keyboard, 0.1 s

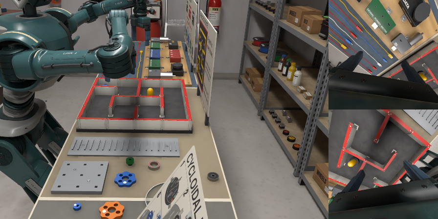R -156 430 1153, 0 100 0, -70 0 -72, 110. L -108 410 1590, 0 100 0, 59 0 -81, 110. Base. Camera 1448, 1 45 90, 100 -3 0

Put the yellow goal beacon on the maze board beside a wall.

esc
